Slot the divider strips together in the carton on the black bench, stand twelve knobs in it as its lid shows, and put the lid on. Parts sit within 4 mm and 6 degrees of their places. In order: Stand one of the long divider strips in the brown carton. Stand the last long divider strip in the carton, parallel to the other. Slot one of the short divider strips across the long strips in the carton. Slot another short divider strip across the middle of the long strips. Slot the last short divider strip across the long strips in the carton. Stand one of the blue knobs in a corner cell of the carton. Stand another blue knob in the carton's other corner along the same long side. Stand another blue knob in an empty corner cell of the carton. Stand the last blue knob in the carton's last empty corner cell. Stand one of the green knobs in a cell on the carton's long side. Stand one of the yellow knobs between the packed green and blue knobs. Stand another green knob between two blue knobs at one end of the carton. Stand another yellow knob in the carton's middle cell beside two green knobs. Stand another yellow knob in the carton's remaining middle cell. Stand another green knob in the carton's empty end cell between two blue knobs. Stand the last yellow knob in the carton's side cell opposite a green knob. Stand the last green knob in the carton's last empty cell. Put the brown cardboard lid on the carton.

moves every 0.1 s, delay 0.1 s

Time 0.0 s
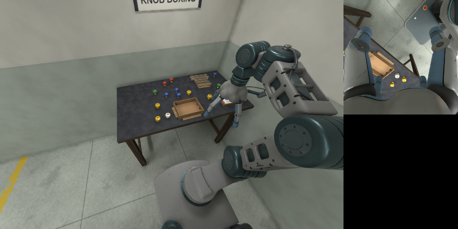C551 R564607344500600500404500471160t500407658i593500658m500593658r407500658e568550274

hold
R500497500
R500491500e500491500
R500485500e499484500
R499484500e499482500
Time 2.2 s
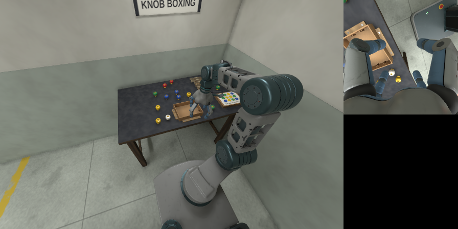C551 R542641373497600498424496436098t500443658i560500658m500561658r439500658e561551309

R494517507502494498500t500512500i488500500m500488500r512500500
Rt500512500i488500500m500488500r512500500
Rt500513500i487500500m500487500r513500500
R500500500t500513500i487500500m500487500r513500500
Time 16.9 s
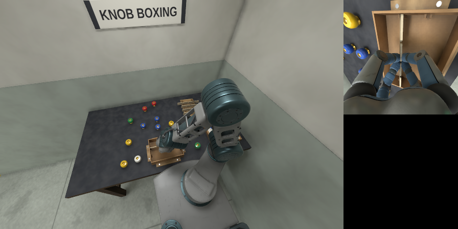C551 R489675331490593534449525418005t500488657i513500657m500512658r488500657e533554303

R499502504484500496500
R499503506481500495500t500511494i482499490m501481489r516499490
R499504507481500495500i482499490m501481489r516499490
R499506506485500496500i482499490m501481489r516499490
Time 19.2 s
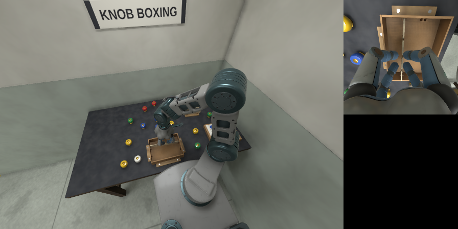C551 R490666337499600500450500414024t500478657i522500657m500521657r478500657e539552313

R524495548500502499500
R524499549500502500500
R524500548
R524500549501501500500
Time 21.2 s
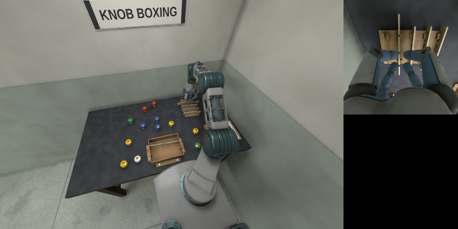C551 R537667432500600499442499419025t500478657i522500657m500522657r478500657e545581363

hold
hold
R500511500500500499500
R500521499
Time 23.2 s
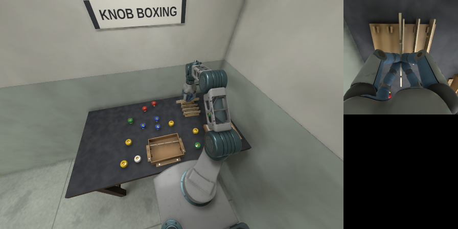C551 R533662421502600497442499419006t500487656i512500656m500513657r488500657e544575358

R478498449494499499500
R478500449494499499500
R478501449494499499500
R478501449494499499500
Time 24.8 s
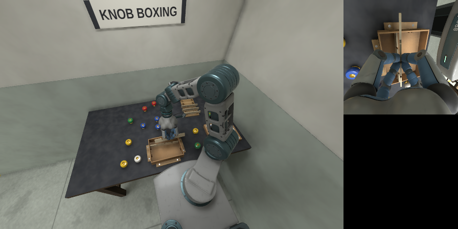C551 R496662336509595469446479419006t500487656i512500656m500513657r488500657e535554324

R486516467495499500500
R491516480
R495509491498500500500
hold
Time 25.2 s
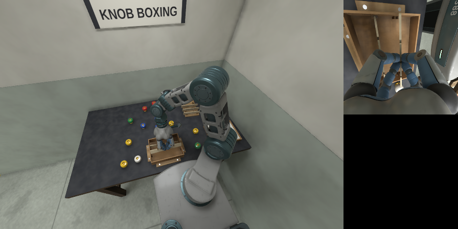C551 R491668323510593464447475419006t500487656i512500656m500513657r488500657e529556323

hold
hold
R501505501500502501500
R502511501500503502500
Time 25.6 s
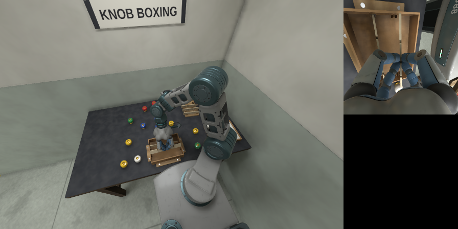C551 R491668323509593464447474419006t500487656i512500656m500513657r488500657e528556324

R502514501
R501513501500500501500
R500510500
R500507500
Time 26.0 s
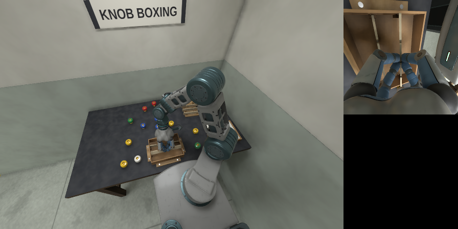C551 R491673324507593463446473421006t500487656i512500656m500513657r488500657e527558326

R500504501
R499502502
R499501502502500501500
R500500500504500502500
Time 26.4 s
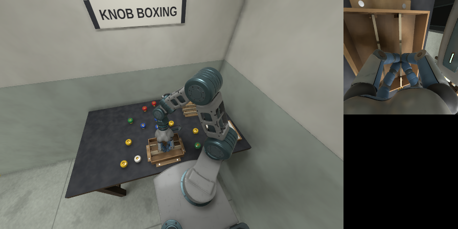C551 R491675324507593463446473421006t500487656i512500656m500513657r488500657e526559327

R500500498510501503500
R501501496516501503500
R502502494519500504500
R502504493518500504500
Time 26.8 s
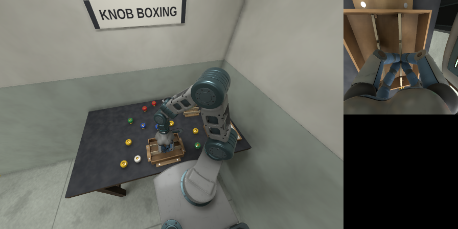C551 R491675323503598479446484417006t500487656i512500656m500513657r488500657e529555320

R501505495515500504500e510497478
R501506496511500503500e506500483
R501507497506500502500
R500508499
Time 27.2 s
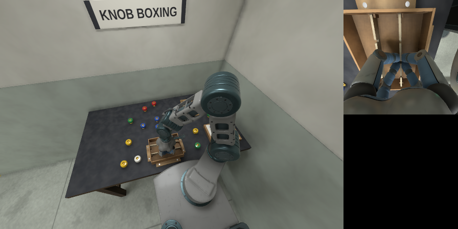C551 R491678322498600499447498415006t500487656i512500656m500513657r488500657e533554311

R500505500
hold
hold
R500501500
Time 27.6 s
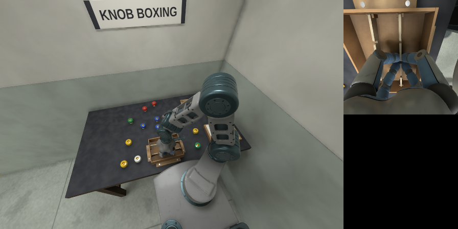C551 R492679322498600500447498415006t500487656i512500656m500513657r488500657e532554311

hold
R500500500t500504498i492500496m500491496r509500495
Rt500499500i501500500m500501500r499500500
R500499500t500498500i502500500m500502500r498500500
R500498500t500496500i504500500m500504500r496500500
R500494500t500499500i501500500m500501500r499500500
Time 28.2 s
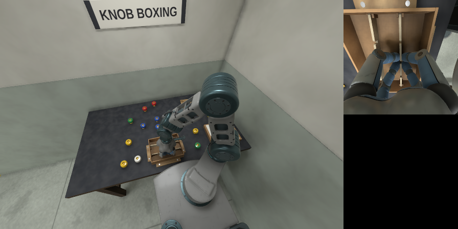C551 R492679322498600499447498415010t500485656i514500657m500515657r486500657e532554311

R500487500t500498500i502500500m500502500r498500500
R501476502t500495500i505500500m500505500r494500500
R502465506t500494501
R508465517t500496501i504500501m500504500
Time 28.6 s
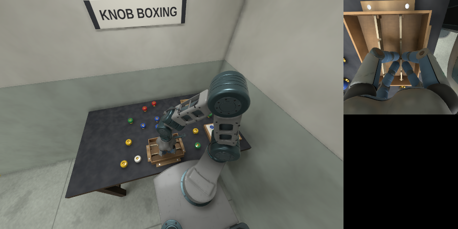C551 R492672322497600499447498415019t500481656i518500657m500519657r481500657e537552309

R515475533i503500501
R521487545500501499500
R523494549
R524498550500501499500m500501500
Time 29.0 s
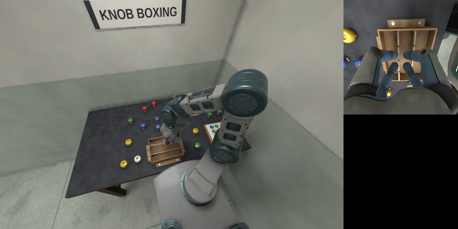C551 R499662336498600499446498416024t500478657i522500657m500521657r478500657e547550308

R523500550501501499500
R523501550501501499500
R523500549501501499500
R523500550
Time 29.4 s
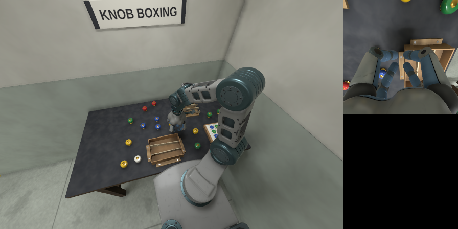C551 R509662357499600499445498416025t500478657i522500657m500522657r478500657e547552314

R523500550501501500500
R523500550501502500500
R523500549e502513526
R523500549501501499500
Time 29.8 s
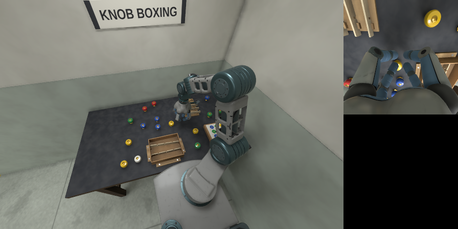C551 R519662379499600499444499417025t500478657i522500657m500522657r478500657e546555325

R523500549501501499500
R522500549
R522500549501501500500
R523501549
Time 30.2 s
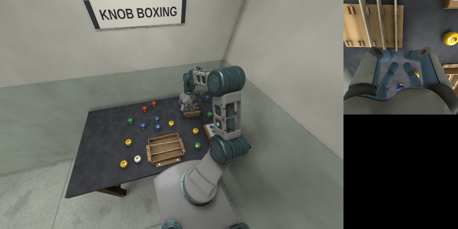C551 R529662399499600499443499418025t500478657i522500657m500522657r478500657e547561337

R523504549501501499500
R519508543501501499500
R515512534
R510512521
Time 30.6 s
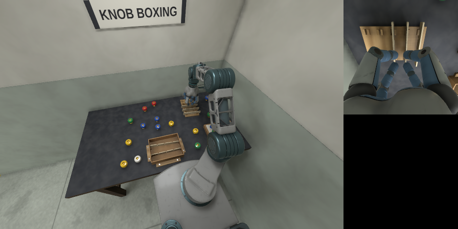C551 R538664418500600499442499419025t500478657i522500657m500522657r478500657e548570351

R504507509
hold
hold
hold
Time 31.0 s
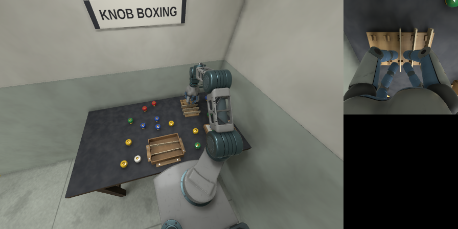C551 R539667422500600500442500419025t500478657i522500657m500522657r478500657e548574356

R499510500
R498519500
R498523501
R499519501t500504500i495500500m500496500r505500500
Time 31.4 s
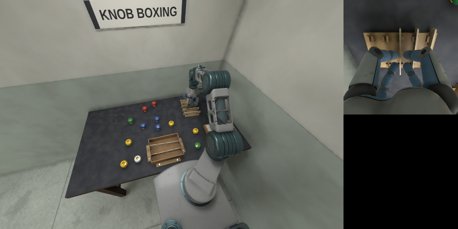C551 R539672422500600500442500419025t500478657i522500657m500522657r478500657e548576357

R500512500
R500506500t500504500i495500500m500496500
Rt500504500i495500500m500496500r505500500
Rt500504500i495500500m500496500r505500500
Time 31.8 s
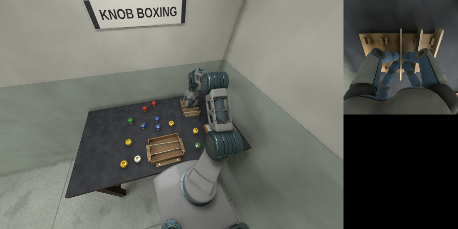C551 R539677422500600500442500419017t500483657i517500658m500518657r483500657e547578359

Rt500505500i495500500m500496500r505500500
Rt500505500i499500500m500496500r501500500
Rt500501500i497500499m500499500r502500499
R500492499t500504497i490500495m500492496r509500495
R499477499t500509494i483500490m500485491r516500491
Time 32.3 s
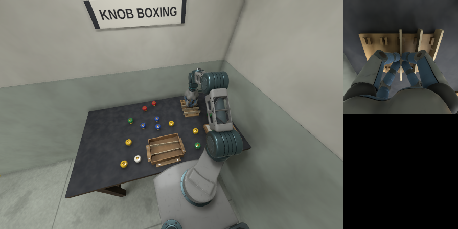C551 R539676422500600500442500419010t500486658i515500658m500515658r486500658e547578359

R494467491500504499500t500511493i480500488m500482489r519500489
R486466478500511499500i482500489m500484491r517500490e498478475
R478474466500516500500i483500490m500485492
R475485459500519500500
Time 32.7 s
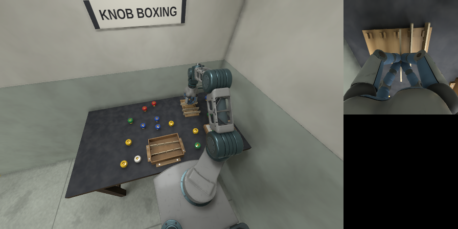C551 R536665418501600501436501423006t500488656i512500657m500513656r488500657e547571352

R473494457499519500500
R471499456499519500500
R472500455499519501500
R472500455499519501500
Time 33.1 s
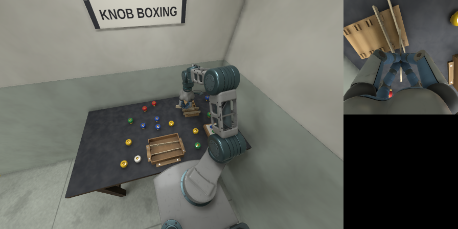C551 R525661400501600501417501444006t500488656i512500657m500513656r488500657e544562340

R472500455500519500500
R472501455500520500500
R472500455499520500500
R472500456499519501500
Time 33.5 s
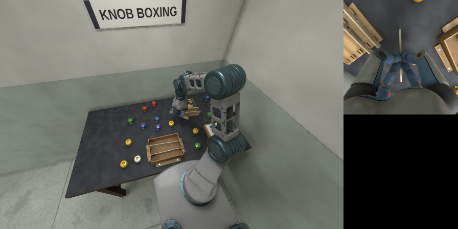C551 R513661381501600501405501469006t500488656i512500657m500513656r488500657e542556329

R472500456499519501500
R472500455499519500500
R472500455499519500500
R471501455499519500500
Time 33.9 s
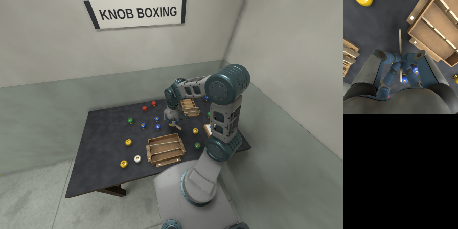C551 R501661363501600501400501497006t500488656i512500657m500513656r488500657e540553320

R472501456499520501500
R472500456500520500500
R472501455500519500500
R472503455499519501500
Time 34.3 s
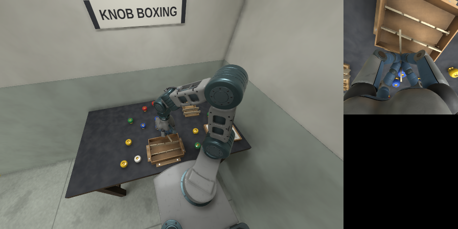C551 R489662344501600501403501525006t500488656i512500657m500513656r488500657e537551315

R475508461499518501500e485504496
R481513469499516500500
R488513480499511500500
R494507491
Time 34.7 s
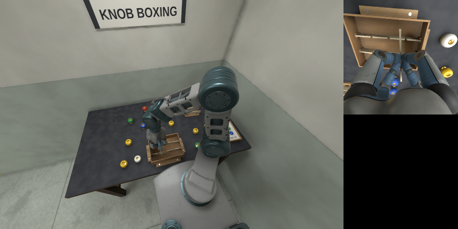C551 R479665327501600501413501548006t500488656i512500657m500513656r488500657e530552314

hold
hold
hold
R501501500500502501500
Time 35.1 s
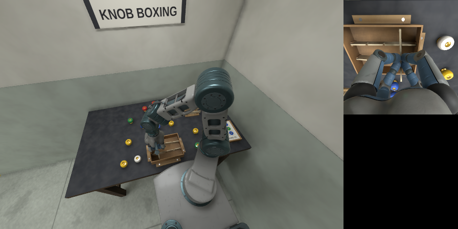C551 R477666325501600500415501552006t500488656i512500657m500513656r488500657e528552314

R502502499
R502506499499501500500
R501509500
R500512501
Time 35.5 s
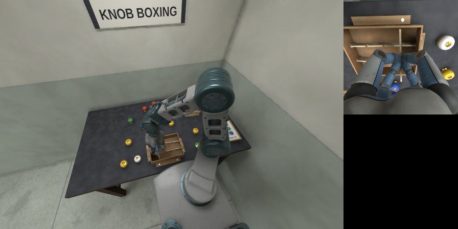C551 R478668324500600500416500554006t500488656i512500657m500513656r488500657e528552314

R500513500
R500515500
R500515501
R500514501
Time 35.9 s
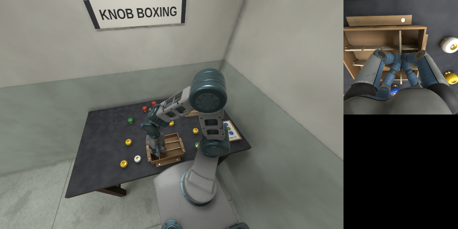C551 R478673324500600499416501554005t500488656i512500657m500512656r489500656e525554315

R500513501
R499512501t500509496i483499490m500485491r516499491
R500513501
hold
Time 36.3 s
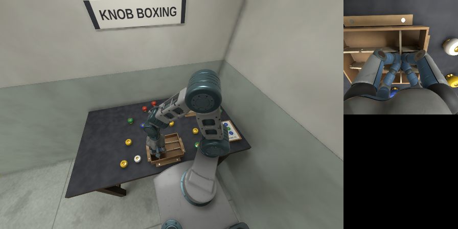C551 R477675325500600499416500554005t500488656i512500656m500512655r488500656e522554316

hold
R500500501
R500488501
R500477501
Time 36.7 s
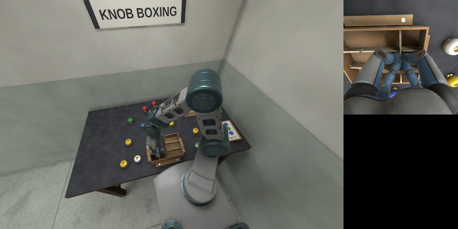C551 R478674324500600499416500553006t500488656i512500657m500513656r488500656e523554315

R500471500
R500481500
R499493500
hold
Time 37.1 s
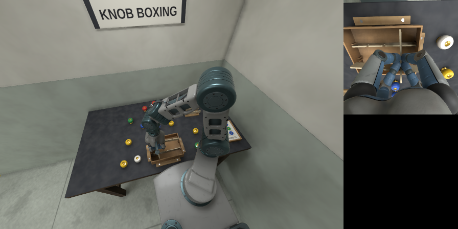C551 R478666324500600499416501554006t500488656i512500657m500513656r488500656e530552313

hold
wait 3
R501501500
hold
hold
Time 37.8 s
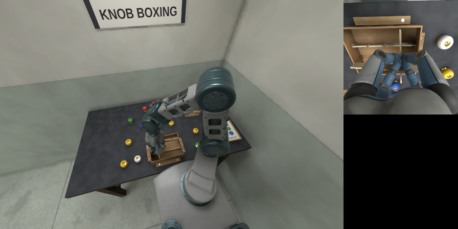C551 R478666324500600499416501554006t500488656i512500657m500513656r488500656e530552313

hold
R496488500
R488478499
R470483498
R453497498501500500500
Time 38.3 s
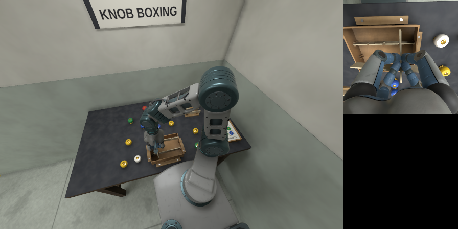C551 R476661324500600499416501554006t500488656i512500657m500513656r488500656e531551313

R447513498
R454524498
R470531499500499501500
R485533500e474517502
